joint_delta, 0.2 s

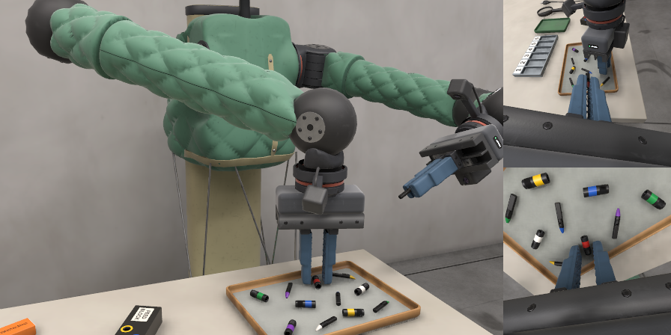R joints 103 37 -116 80 -76 74 61, 927 -268 18, 0 1 -100, -39 -92 0, 17. L joints 78 22 -75 73 122 -47 105, 956 -130 132, 7 -90 -42, -94 8 -34, 4. Torso joints 522. Camera 1434 -595 311, -89 40 -23, 41 91 0

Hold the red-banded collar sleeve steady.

R500500500499500500500500 L500500500499500500499496
